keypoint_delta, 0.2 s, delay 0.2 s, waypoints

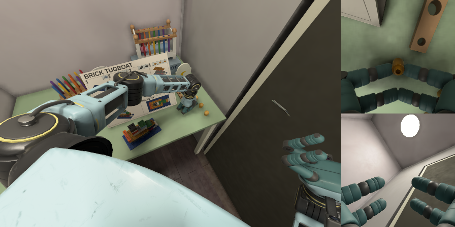R 263 191 68, -37 -85 38, 75 -51 -42, 34, tips 19 -25 109, 19 25 109, -19 25 110, -19 -25 110. L 99 660 451, 0 100 0, 77 -1 63, 9, tips 19 13 107, 19 -13 108, -19 -6 103, -19 6 103. Base. Head 29 57. Camera 660, 0 84 54, 100 0 0

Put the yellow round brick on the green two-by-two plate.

R501500499496503502503498499t500500501i500500501m500500500r500500500 L501490500491500494505500506t500494497i500508496m500501501r500499501 B500500500 E499500
